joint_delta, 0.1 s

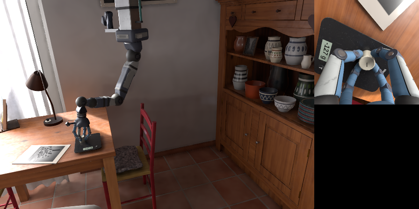R joints -76 26 85 0 -101 135, 115 472 45, 4 17 -98, 52 -84 -12, 31, tips 0 -23 146, 24 0 146, 0 24 146, -23 0 146. Torso joints 412. Base. Camera -1111 1261 788, 55 -75 -37, -82 -57 -6

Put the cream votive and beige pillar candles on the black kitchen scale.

R500500500500501500501t500499500i501500500m500501500r499500500 B500500500
